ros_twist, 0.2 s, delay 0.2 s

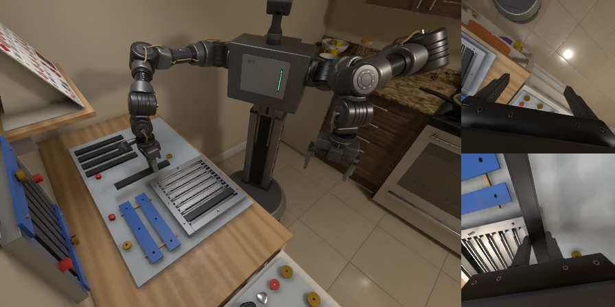R 617 -281 938, 1 4 -100, -42 -91 -5, 29. L 518 345 1119, 0 0 -100, 0 100 0, 110. Base. Camera 1106 262 1621, -69 -28 -66, -41 91 4

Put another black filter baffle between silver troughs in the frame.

right_twist: {linear: {x: -0.053, y: 0.235, z: -0.003}, angular: {x: 0.07, y: -0.03, z: 0.00}}
right_gripper: {position: 0.020}
left_twist: {linear: {x: 0.000, y: 0.000, z: 0.000}, angular: {x: 0.00, y: 0.00, z: 0.00}}
left_gripper: {position: 0.110}
cmd_vel: {linear: {x: 0.000, y: 0.000}, angular: {z: 0.00}}
